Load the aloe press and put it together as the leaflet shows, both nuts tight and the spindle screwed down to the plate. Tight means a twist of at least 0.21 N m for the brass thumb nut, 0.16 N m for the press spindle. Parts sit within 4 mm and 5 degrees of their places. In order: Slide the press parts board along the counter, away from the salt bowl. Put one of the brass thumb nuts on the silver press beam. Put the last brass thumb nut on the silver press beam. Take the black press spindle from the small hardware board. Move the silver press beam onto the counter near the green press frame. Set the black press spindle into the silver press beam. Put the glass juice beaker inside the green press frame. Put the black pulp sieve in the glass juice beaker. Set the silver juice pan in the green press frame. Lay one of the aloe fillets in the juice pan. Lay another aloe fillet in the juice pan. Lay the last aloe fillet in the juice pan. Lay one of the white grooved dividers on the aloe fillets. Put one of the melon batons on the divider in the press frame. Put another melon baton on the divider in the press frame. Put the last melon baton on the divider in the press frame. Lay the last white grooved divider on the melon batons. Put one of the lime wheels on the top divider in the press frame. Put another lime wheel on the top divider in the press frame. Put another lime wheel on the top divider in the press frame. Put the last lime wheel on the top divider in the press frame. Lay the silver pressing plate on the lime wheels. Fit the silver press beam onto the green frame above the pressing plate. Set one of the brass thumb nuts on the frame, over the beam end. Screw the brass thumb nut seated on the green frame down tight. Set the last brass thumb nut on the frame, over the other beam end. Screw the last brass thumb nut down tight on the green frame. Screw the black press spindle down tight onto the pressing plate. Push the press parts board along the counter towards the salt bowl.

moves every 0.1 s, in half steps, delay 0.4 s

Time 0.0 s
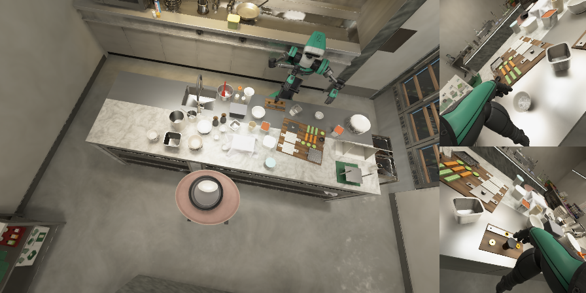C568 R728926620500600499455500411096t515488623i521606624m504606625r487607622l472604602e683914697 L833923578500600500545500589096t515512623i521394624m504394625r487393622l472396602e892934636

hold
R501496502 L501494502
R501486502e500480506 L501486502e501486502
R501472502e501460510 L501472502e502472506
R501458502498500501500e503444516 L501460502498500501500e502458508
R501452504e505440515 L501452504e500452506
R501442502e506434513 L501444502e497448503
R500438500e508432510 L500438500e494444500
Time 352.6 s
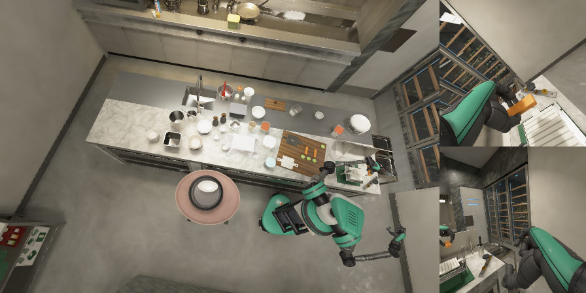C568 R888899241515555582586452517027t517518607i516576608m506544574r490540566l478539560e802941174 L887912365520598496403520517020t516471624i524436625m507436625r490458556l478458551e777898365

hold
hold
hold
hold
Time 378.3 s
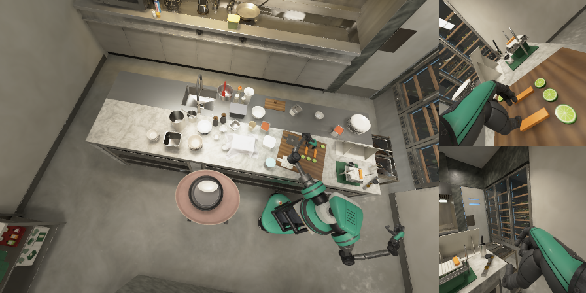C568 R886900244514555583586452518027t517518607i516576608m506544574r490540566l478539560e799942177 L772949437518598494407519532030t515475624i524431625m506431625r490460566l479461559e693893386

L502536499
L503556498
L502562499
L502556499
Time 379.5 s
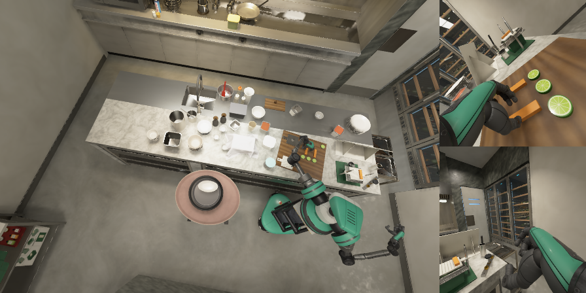C568 R886900244514555583586452518027t517518607i516576608m506544574r490540566l478539560e799942177 L773964437518598494407519532030t515475624i524431625m506431625r490460566l479461559e696901386

L498528501
L498528501
L498524501
L500522500
L500512500
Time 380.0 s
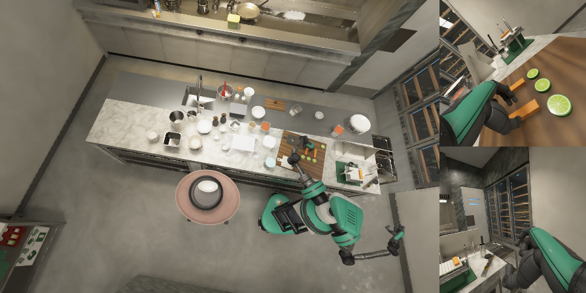C568 R886900244514555583586452518027t517518607i516576608m506544574r490540566l478539560e799942177 L773966437518598494407519532030t515475624i524431625m506431625r490460566l479461559e697903386

hold
hold
Lt500499500i500502500m500502500
Lt500497500i500505500m500504500
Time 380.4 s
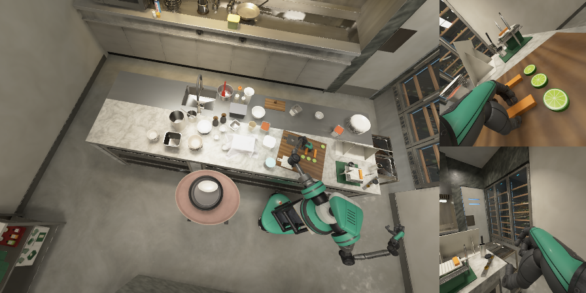C568 R886900244514555583586452518027t517518607i516576608m506544574r490540566l478539560e799942177 L773971437517598493407519533030t515475624i524431625m506431625r490460566l479461559e699906386

Lm500504500
Lt500497500i500505500m501505500
Lt500497500i500505500m501505500
Lt500501500i500501500m501500500
Lt501495499i500502499m499501499r500500499
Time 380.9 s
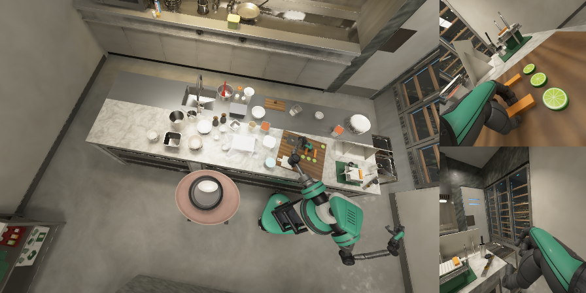C568 R886900244514555583586452518027t517518607i516576608m506544574r490540566l478539560e799942177 L773972437517598493407518533026t515474624i524433625m506433625r490460566l479461559e699906386

L500502500t501490497i499504498m499503498r500500497l500500498
Lt502487497i499505498m499505498l501500497
Lr500500497
Li499506498m500505498r500500497l501499497
Lr500500497
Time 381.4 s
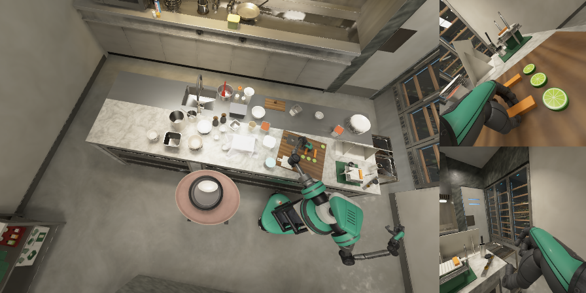C568 R886900244514555583586452517027t517518607i516576608m506544574r490540566l478539560e799942177 L773972437517598493407518533022t515473624i524437626m507436625r490460566l479461559e699906386

Lr500500497l500500498
Lt501489497r500499497l500500498
L500490500
L500472500
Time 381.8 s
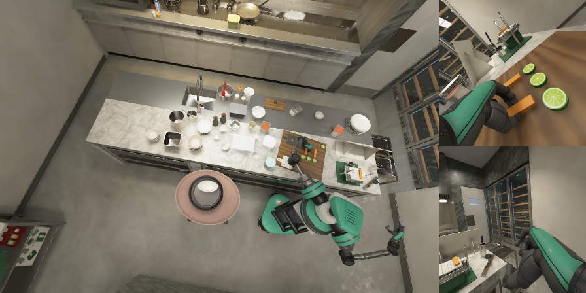C568 R886900244514555583586452518027t517518607i516576608m506544574r490540566l478539560e799942177 L773972437517598493407519533020t515471624i524437625m506436625r490460562l479461556e699906386

L505446497r500499498l500499498
L516424491
L534416478500498500500
L557424462r499499499l500499499
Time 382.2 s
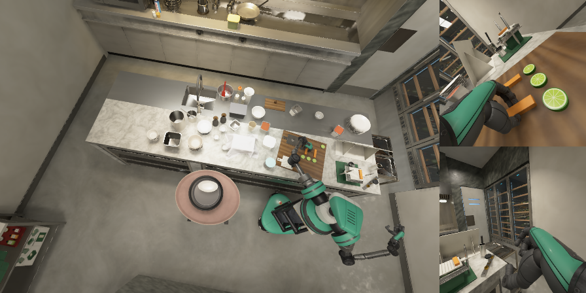C568 R886900244514555583586452518027t517518607i516576608m506544574r490540566l478539560e799942177 L773971437517598493407519533020t515471624i523437625m506436625r490459558l479460553e699906386

L573434450499496498500
L580438446
L580436446501496497500
L582436445502496499500
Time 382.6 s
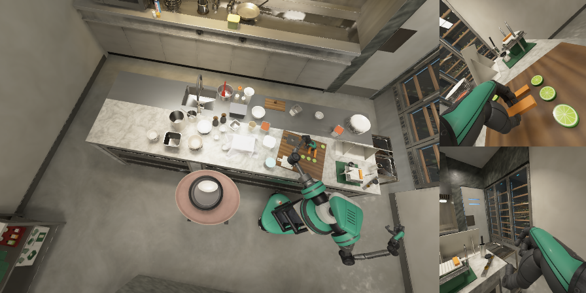C568 R886900244514555583586452518027t517518607i516576608m506544574r490540566l478539560e799942177 L777957434517598494407518532020t515471624i523437625m506436625r490458557l478459551e695899386

L582438445500496500500
L582438445499496498500
L582438445499496498500
L581438444502496499500e552514509
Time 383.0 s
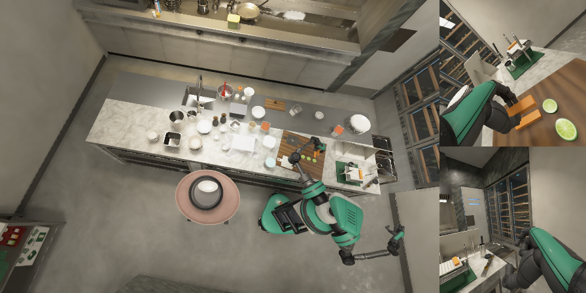C568 R886900244514555583586452518027t517518607i516576608m506544574r490540566l478539560e799942177 L793944424518598494407519530020t515471624i523437625m506436625r490458556l478458551e696897387

L581440444502496499500
L581442444499496498500
L584446442499496498500
L586448441500496500500
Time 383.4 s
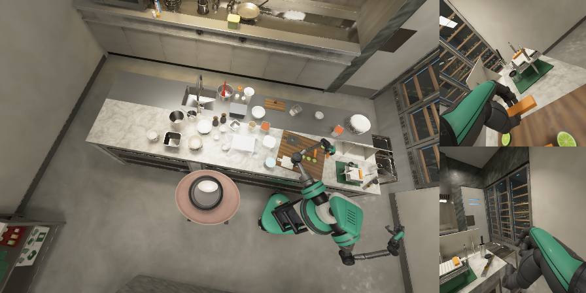C568 R886900244514555583586452518027t517518607i516576608m506544574r490540566l478539560e799942177 L809932413518598494406519528020t515471624i523437625m506436625r490458556l478458551e703902388

L586450441502496499500
L586454441502496499500
L588458440501494497500
L589460439
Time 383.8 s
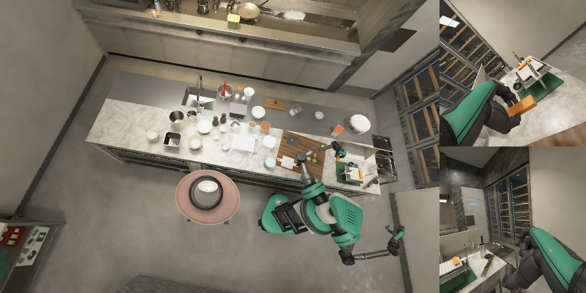C568 R886900244514555583586452517027t517518607i516576608m506544574r490540566l478539560e799942177 L825921401518598495405519525020t515471624i523437625m506436625r490458556l478458551e717905390

L590466436500496500500
L590474436500496500500e587476475
L592484435502494499500
L593496437
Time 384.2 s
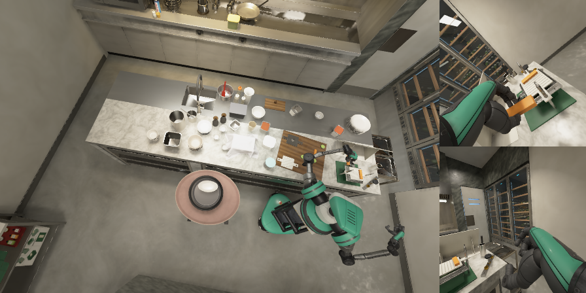C568 R886900244514555583586452517027t517518607i516576608m506544574r490540566l478539560e799942177 L841913391518598495404519522020t515471624i523437625m506436625r490458556l478458551e735905388

L586510438501496497500
L579518445501496497500
L564520455501496497500
L548516467
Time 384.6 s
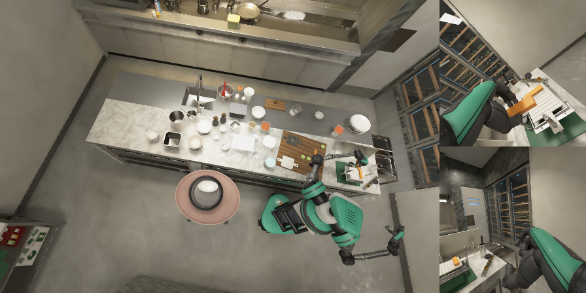C568 R886900244514555583586452517027t517518607i516576608m506544574r490540566l478539560e799942177 L861907376518598496404518519020t515471624i523437625m506436625r490458556l478458551e752901383

L528510481
hold
hold
hold
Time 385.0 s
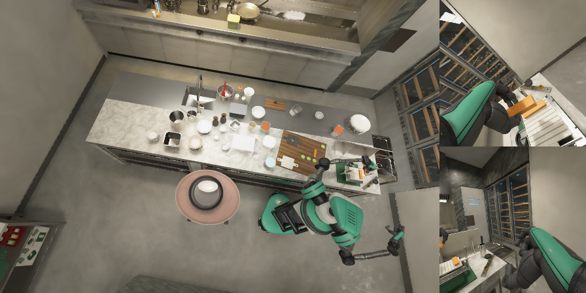C568 R886900244514555583586452517027t517518607i516576608m506544574r490540566l478539560e799942177 L876910366519598497403519517020t515471624i523437625m506436625r490458556l478458551e766899375

hold
hold
L497516502501498502500
L493536504
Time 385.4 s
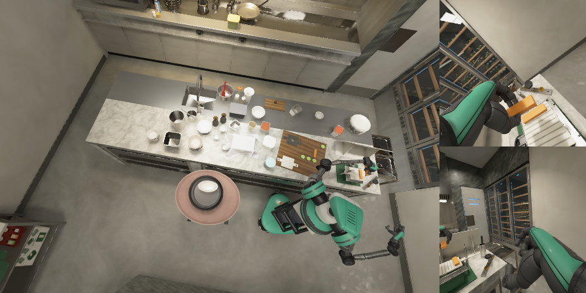C568 R886900244514555583586452518027t517518607i516576608m506544574r490540566l478539560e799942177 L879911364519598497403520517020t515471624i523437625m506436625r490458556l478458551e769899372

L493562504
L497576502t500488497i500505499r500499500
L498584501498500501500
L500580500
L500564500
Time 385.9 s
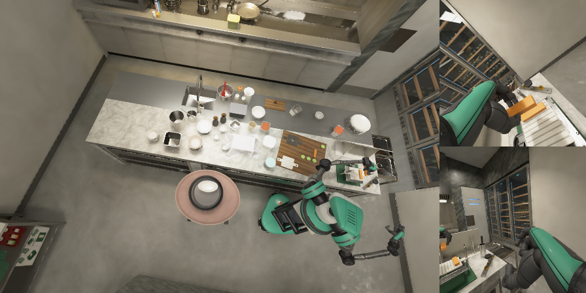C568 R886900244514555583586452517027t517518607i516576608m506544574r490540566l478539560e799942177 L878914365519598497403519516020t515471624i523437625m506436625r490458556l478458551e768901373

L499544498e492514502
L499522498
hold
hold
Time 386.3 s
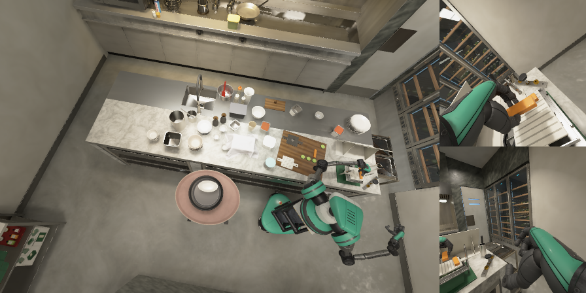C568 R886900244513555583586452518027t517518607i516576608m506544574r490540566l478539560e799942177 L878930365518598497403518516020t514471624i524437625m506436625r490457556l478458551e765909373

hold
hold
L502512499500494500500
L503526501498488501500
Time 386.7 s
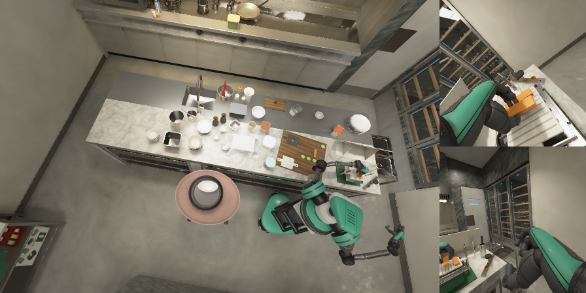C568 R886900244513555583586452518027t517518607i516576608m506544574r490540566l478539560e799942177 L878936365518598497403518516020t514471624i524437625m506436625r490457556l478458551e764911373

L502534499498490501500
L502530499t501491498i499504499m500504499
Lt500497500i500501500m500501500
L500506500t500501500i500499500m500499500
Lt500501500i500499500
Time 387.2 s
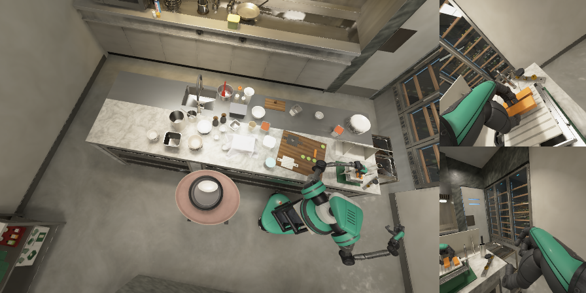C568 R886900244514555583586452518027t517518607i516576608m506544574r490540566l478539560e799942177 L878940365518598497402518511020t514471624i524437625m506436625r490457556l478458551e764912373

hold
hold
hold
hold
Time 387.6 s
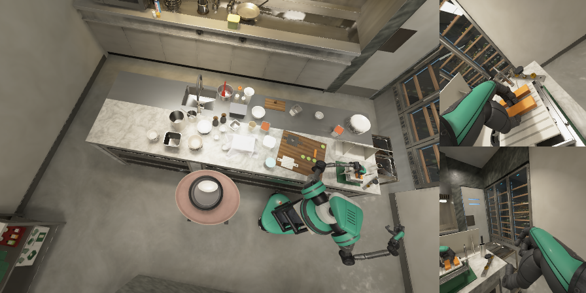C568 R886900244514555583586452518027t517518607i516576608m506544574r490540566l478539560e799942177 L879943365518598497402518510023t514473624i524436625m506435625r490457556l478458551e764913372

L498482501
L500458500
L500428500
L500410500i500498500m500499500r500502503l500501503
L497396502t501500500r500503504
L491394508t501502500i500496500m500497500r500502507l501502506
L466414525503502501500t501503500m500497500l501501503
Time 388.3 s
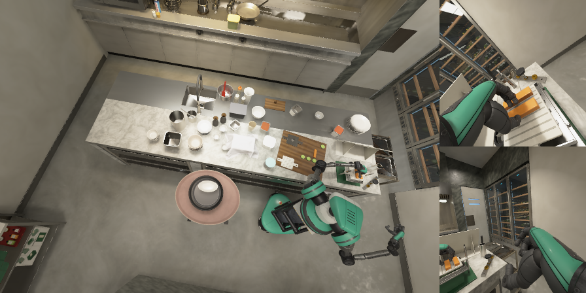C568 R886900244513555583586452518027t517518607i516576608m506544574r490540566l478539560e799942177 L879938365518598497402518510023t514473624i524435625m506435625r490457556l478458551e764912372

L438440545504504500500r500500504e455480538
L417472560506506499500l500500502e432494549
L407490566504508500500r500500502
L403506568505508501500
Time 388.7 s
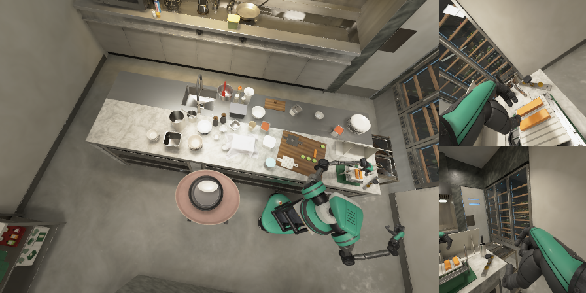C568 R886900244514555583586452518027t517518607i516576608m506544574r490540566l478539560e799942177 L878920365518598497402518510025t515473624i524433625m506433625r490460561l478460554e766904373

L405508567505508501500r500500501l500500502
L408510565507508500500
L408512565507508500500l501500501
L407520566505508501500
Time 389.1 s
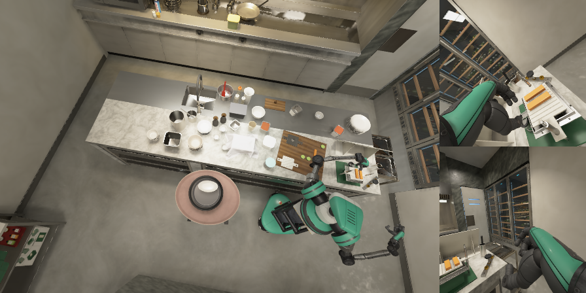C568 R886900244513555583586452518027t517518607i516576608m506544574r490540566l478539560e799942177 L861912377519598501403519515030t515476624i524431625m506431625r490460565l478461558e754902382

L407526566505508501500
L408536565504508500500
L409542562504506500500
L412548560504506500500e407482499
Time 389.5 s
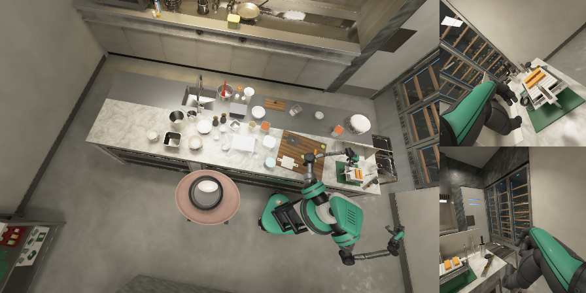C568 R886900244513555583586452518027t517518607i516576608m506544574r490540566l478539560e799942177 L842914391519598505404518521030t515476624i524431625m506431625r490460566l479461559e736904388

L416552558507508500500e414474495
L419560556
L425568553504506500500
L430576550504506500500
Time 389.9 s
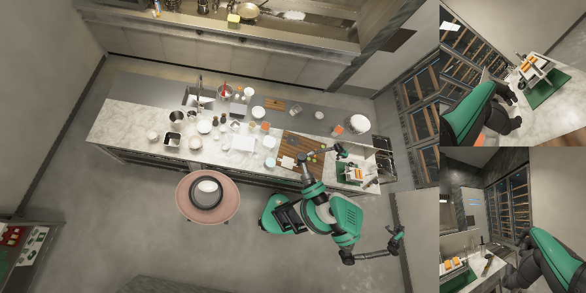C568 R886900244513555583586452518027t517518607i516576608m506544574r490540566l478539560e799942177 L824921403520598508405518526030t515476624i524431625m506431625r490460566l479461559e717904390

L434582546504506500500
L439588542504504500500
L444590539504504500500
L457590530
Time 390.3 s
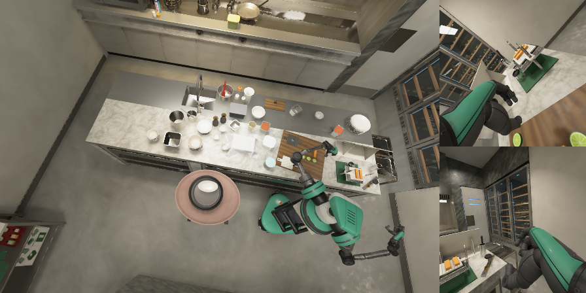C568 R886900244513555583586452518027t517518607i516576608m506544574r490540566l478539560e799942177 L809934415522597511407517531030t515476624i524431625m506431625r490460566l479461559e701899388

L473582518
L488568507
L496548500
L499524498
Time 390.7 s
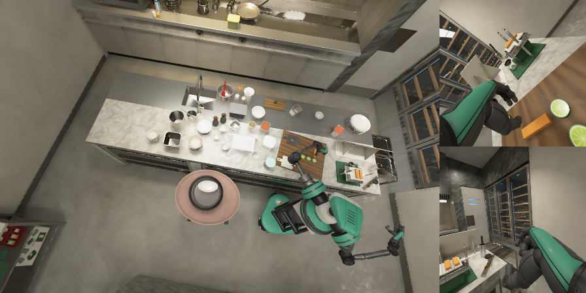C568 R886900244513555583586452518027t517518607i516576608m506544574r490540566l478539560e799942177 L797951423522597513408517534030t515476624i524431625m506431625r490460566l479461559e695895387

hold
hold
L502498499500502500500
hold
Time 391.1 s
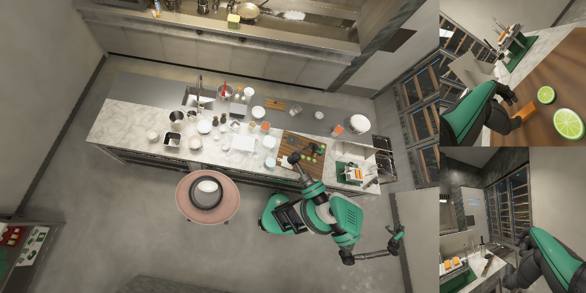C568 R886900244514555583586452518027t517518607i516576608m506544574r490540566l478539560e799942177 L795963425522597513408517535030t515476624i524431625m506431625r490460566l479461559e695898386

hold
L500500500
hold
hold
L498510497
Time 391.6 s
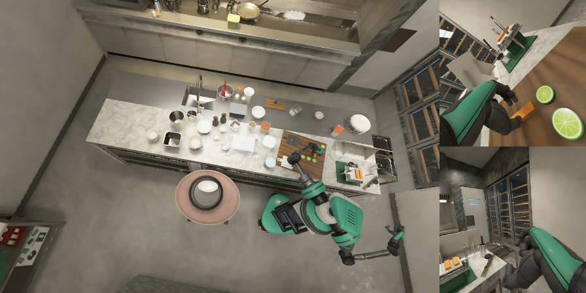C568 R886900244514555583586452518027t517518607i516576608m506544574r490540566l478539560e799942177 L795964425522597513408517535030t515476624i524431625m506431625r490460566l479461559e695899386

L497522495
L497530495
L497528499
L497526499
L500522500
L500514500
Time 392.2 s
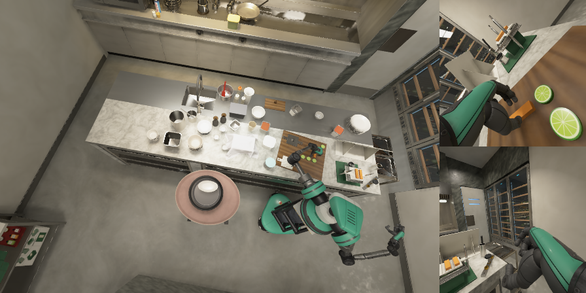C568 R886900244514555583586452518027t517518607i516576608m506544574r490540566l478539560e799942177 L795966424522597513408517535030t515476624i524431625m506431625r490460566l479461559e695900386

hold
hold
L500500500500502500500t500499500i500503500m500502500
Lt500497500i500505500m500504500
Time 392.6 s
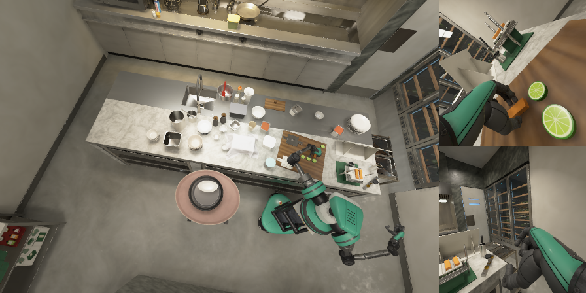C568 R886900244514555583586452518027t517518607i516576608m506544574r490540566l478539560e799942177 L794971424522597513408517535030t515476624i524431625m506431625r490460566l479461559e696902386

Li500505500m500504500
Lt500497500i500505500m500504500
Lt500497500i500505500m500504500
Lt500502500i499500500m500502500
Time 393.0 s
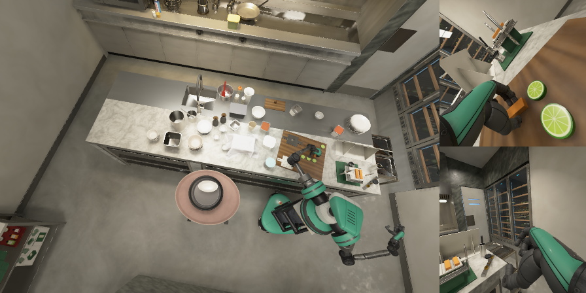C568 R886900244514555583586452518027t517518607i516576608m506544574r490540566l478539560e799942177 L794972424522597513408516536028t515475624i524433625m506432625r490460566l479461559e696903386

Lt500496499i499502499
Lt501490498i499504499m500503499r500500497l500500498
Lt501486497i499506498m500504498
Lt501488497r500500497l501500497
Lt501488497i499508498m499506498r500500497
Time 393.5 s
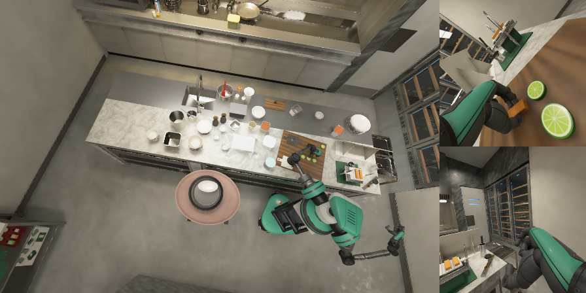C568 R886900244514555583586452517027t517518607i516576608m506544574r490540566l478539560e799942177 L794972424522597513408517536023t515474624i524437626m506436625r490460566l479461559e696903386

Ll501499498
Lr500500497l500500498
Li499507498l500500498
L500500500r500499497l500500498
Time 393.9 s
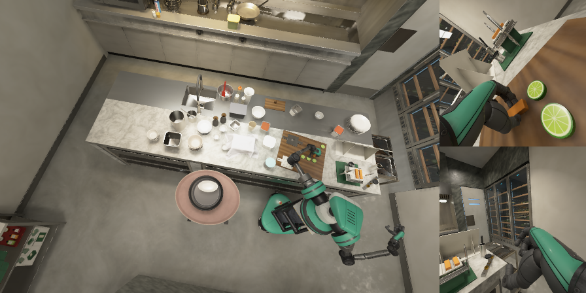C568 R886900244514555583586452518027t517518607i516576608m506544574r490540566l478539560e799942177 L794972424522597513408517536020t515472624i524437625m507436625r490460563l479461557e696903386

hold
Lr500499498l500499498
L501500502
hold
Lr500499499l500499499
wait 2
L500482500r499499499
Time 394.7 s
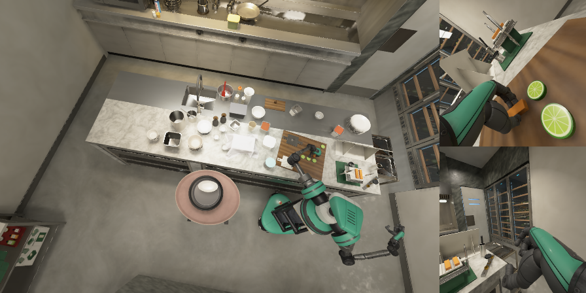C568 R886900244514555583586452518027t517518607i516576608m506544574r490540566l478539560e799942177 L794972424522597513408517536020t515472624i524438626m506437625r490459557l478459552e697903386

L500460500
L505432497
L511414491
L525404479500498500500
L537402469500496500500
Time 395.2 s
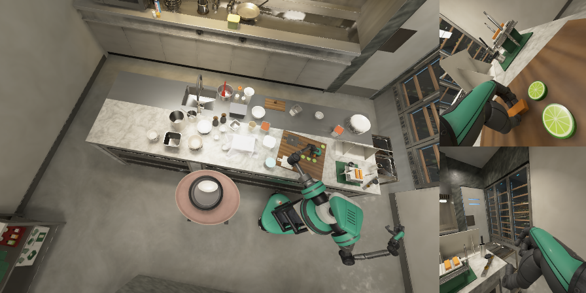C568 R886900244514555583586452518027t517518607i516576608m506544574r490540566l478539560e799942177 L794971424522597513408517536020t515472624i524438626m506437625r490458556l478458551e697903386

L547404461
L550406459500498500500
L555410456500496500500
L561416453e538518510
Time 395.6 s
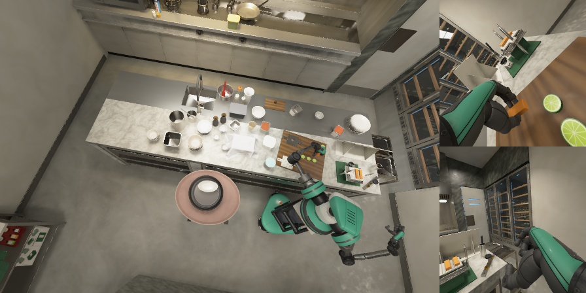C568 R886900244514555583586452518027t517518607i516576608m506544574r490540566l478539560e799942177 L798953421522597513408516535020t515472624i524438626m506437625r490457556l478458551e694896386

L567424449500496500500
L573430446501496497500
L577438441501494497500
L579442440500494500500
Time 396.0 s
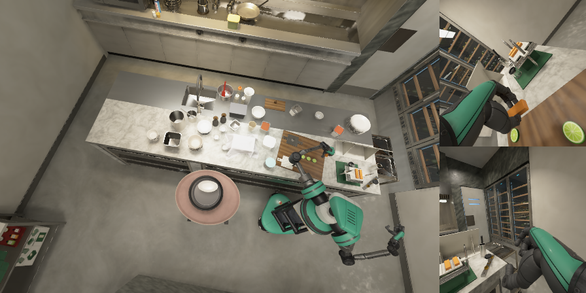C568 R886900244514555583586452518027t517518607i516576608m506544574r490540566l478539560e799942177 L808935413522597514407516533020t515472624i524438626m506437625r490457556l478458551e697896387

L580450435500494500500
L582458431
L582470427502494499500
L581478425502494499500
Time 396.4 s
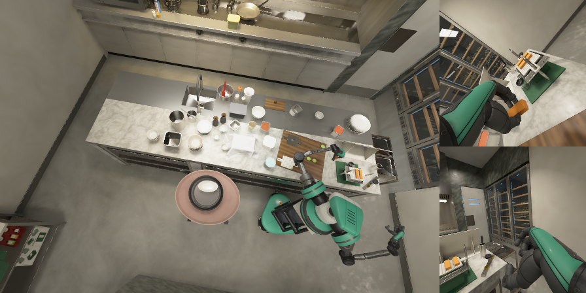C568 R886900244514555583586452518027t517518607i516576608m506544574r490540566l478539560e799941177 L822921402522597514406517530020t515472624i524438626m506437625r490457556l478458551e709901389

L579486421502494499500
L581490420499494498500
L581494420499494498500e583496475
L582496422502494499500
